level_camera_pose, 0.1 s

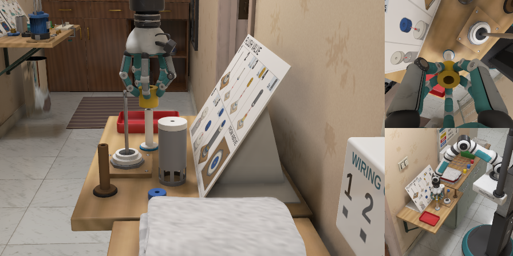R -100 270 1043, 0 100 0, -94 0 34, 39, tips 0 -28 146, 26 -8 146, 16 22 145, -17 23 146, -26 -9 145. Camera 1157, 1 33 94, 100 -2 0
R475568511500600500406500534039t500500500i500500500m500500500r500500500l500500500

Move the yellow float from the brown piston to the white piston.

R475569511500600500406500535025t500514493i480506489m489483490r512483490l519507490
